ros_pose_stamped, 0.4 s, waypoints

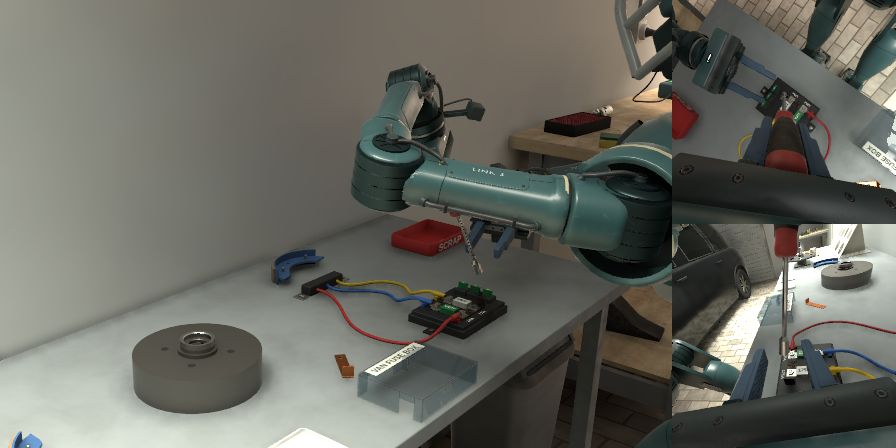R 390 -55 125, -14 94 -30, 99 15 0, 42. L 412 41 239, -20 -37 -91, -39 88 -27, 29. Base. Camera -286 1294 652, 57 -76 -31, -80 -60 2
right_pose: {position: {x: 0.3897, y: -0.0548, z: 0.1253}, orientation: {x: -0.527, y: -0.610, z: -0.385, w: 0.449}}
right_gripper: {position: 0.0421}
left_pose: {position: {x: 0.4118, y: 0.0411, z: 0.2386}, orientation: {x: 0.180, y: -0.960, z: 0.168, w: 0.136}}
left_gripper: {position: 0.0293}
base: {forward: 0.0000, left: 0.0000, turn_left: 0.000}

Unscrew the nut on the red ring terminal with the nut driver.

right_pose: {position: {x: 0.3843, y: -0.0187, z: 0.1136}, orientation: {x: -0.528, y: -0.610, z: -0.386, w: 0.448}}
left_pose: {position: {x: 0.4168, y: 0.0491, z: 0.2366}, orientation: {x: -0.202, y: -0.969, z: 0.102, w: 0.099}}
left_gripper: {position: 0.0000}
base: {forward: 0.0000, left: 0.0002, turn_left: 0.000}
